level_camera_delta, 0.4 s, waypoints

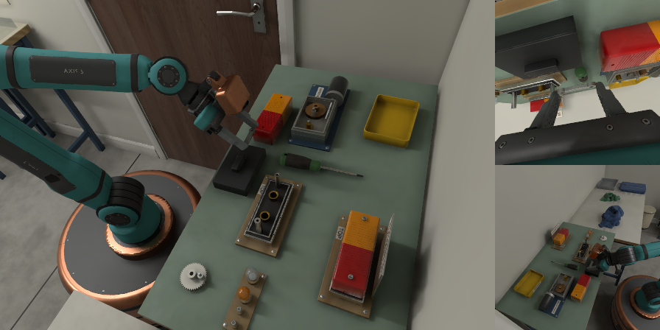R -84 600 571, 70 66 -29, 38 0 92, 62. Camera 693, -11 78 62, 99 14 0

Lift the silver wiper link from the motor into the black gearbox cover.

R440522472500501500490
